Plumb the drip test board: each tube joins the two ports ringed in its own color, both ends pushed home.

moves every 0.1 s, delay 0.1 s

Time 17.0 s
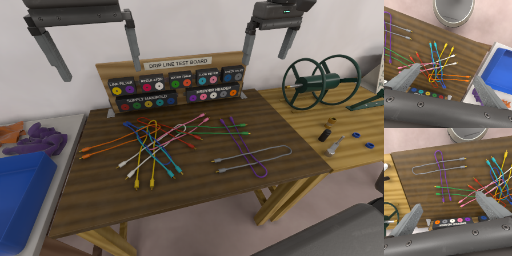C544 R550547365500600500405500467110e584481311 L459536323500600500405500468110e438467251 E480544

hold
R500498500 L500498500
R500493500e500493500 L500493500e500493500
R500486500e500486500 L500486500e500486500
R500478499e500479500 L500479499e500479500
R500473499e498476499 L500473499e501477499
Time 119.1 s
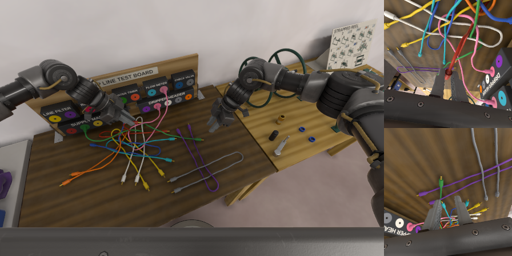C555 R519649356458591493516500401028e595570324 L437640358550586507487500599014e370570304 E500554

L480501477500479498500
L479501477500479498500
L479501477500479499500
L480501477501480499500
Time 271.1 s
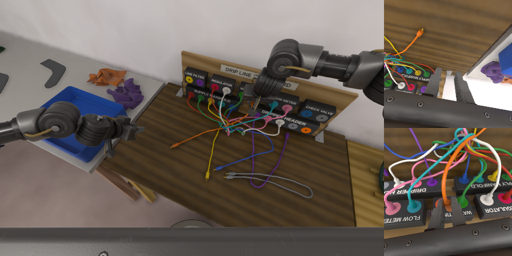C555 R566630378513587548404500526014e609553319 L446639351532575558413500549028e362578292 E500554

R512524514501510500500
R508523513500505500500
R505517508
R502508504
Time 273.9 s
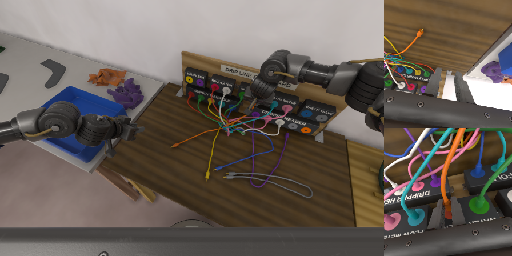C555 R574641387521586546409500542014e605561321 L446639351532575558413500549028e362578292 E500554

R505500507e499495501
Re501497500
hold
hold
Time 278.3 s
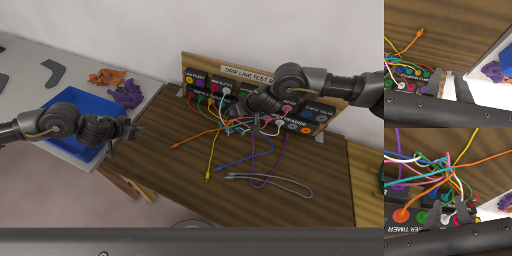C555 R544637367478584549409500459028e616563314 L446639351532575558413500549028e362578292 E500554

R467510493501478501500e491506504
R468511492500478500500e490507505
R469511492500479500500e489510505
R468510492500479501500e487508506
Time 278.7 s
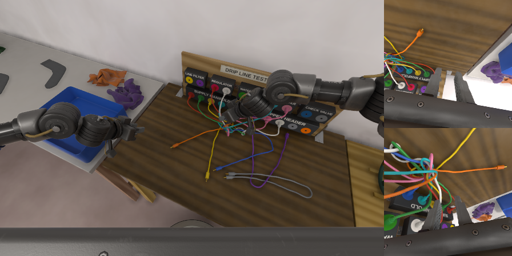C555 R533641365466584543422500437028e614565315 L446640351532575558413500549028e362578292 E500554

R468510491501479501500
R469510491500479501500
R469510491500478501500
R469510492500478501500
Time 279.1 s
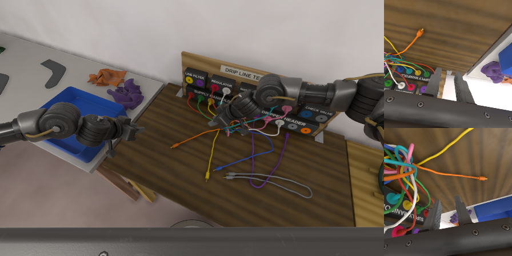C555 R520645362455583532442500418028e608568318 L446640351532575558413500549028e362579292 E500554

R469510492501479501500
R469510492501479501500
R469510492500479501500
R469510492500479500500
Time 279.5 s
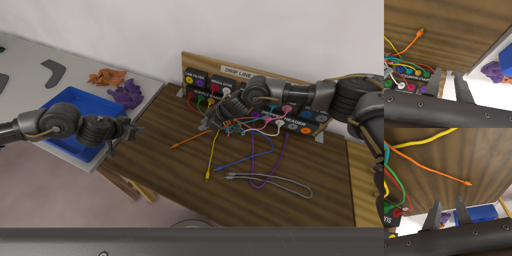C555 R508649359447583518468500405028e600571321 L446640351532575558413500549028e362578292 E500554

R469510492500479500500e467498511
R469510491500479501500
R469510492500478501500
R469513491500479501500
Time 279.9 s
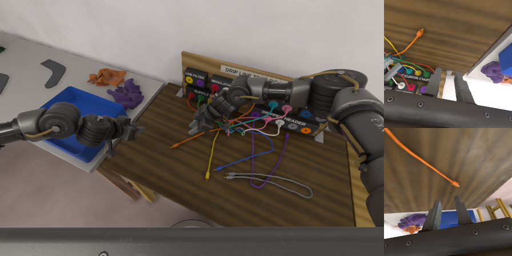C555 R496653356443582502496500400028e588571325 L446639351532575558413500549028e362578292 E500554

R471517492500481500500
R475523493500486500500
R481525495500492500500
R488522497500497500500
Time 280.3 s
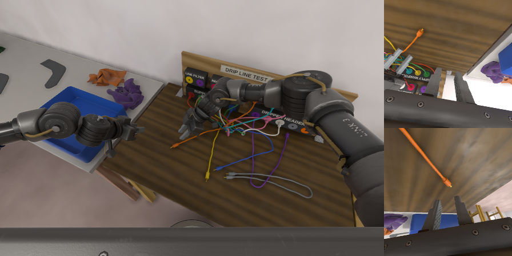C555 R485661353444582488520500402028e569575327 L446639351532575558413500549028e362578292 E500554

R494515498
hold
R500502500
hold
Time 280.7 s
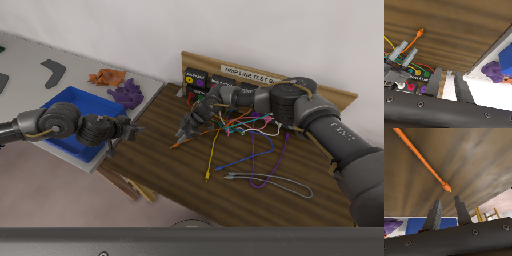C555 R483665352444582488521500402028e566578326 L446639351532575558413500549028e362578292 E500554

hold
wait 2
R496511499500500500506
R492522498
R490530496
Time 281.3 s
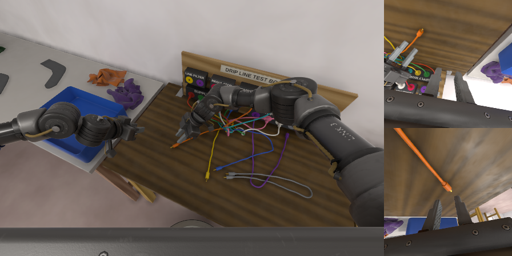C555 R483666353444582488521500402028e566578326 L446639351532575558413500549028e362578292 E500554

R493528498
R496524499
R498517500
R499509500
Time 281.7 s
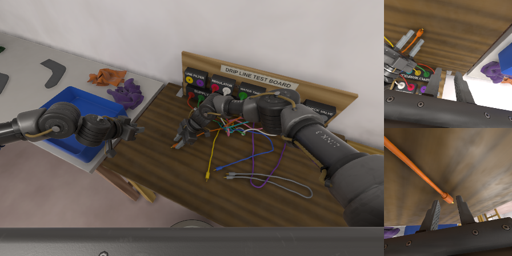C555 R480677352444582488521500402034e559586323 L446639351532575558413500549028e362578292 E500554

hold
hold
R500500500500500500466
hold
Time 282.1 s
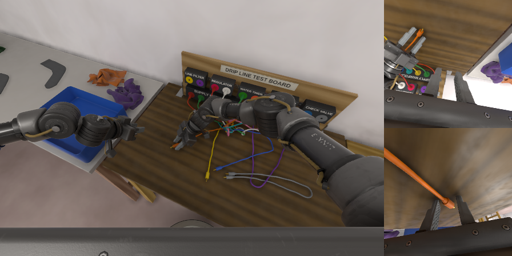C555 R479679352444582488521500402034e557587323 L446639351532575558413500549028e362578292 E500554

hold
hold
R501500499
hold
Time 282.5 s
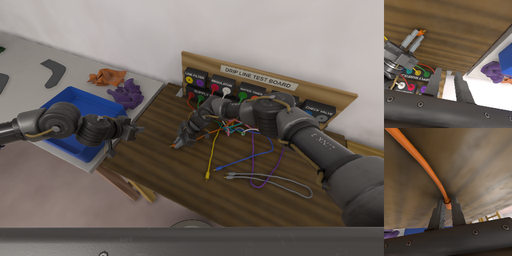C555 R479679352444582488521500402014e557587323 L446639351532575558413500549028e362578292 E500554

hold
hold
R495491495500499500500
R489482488500498500500
R482474473501494500500e504482508
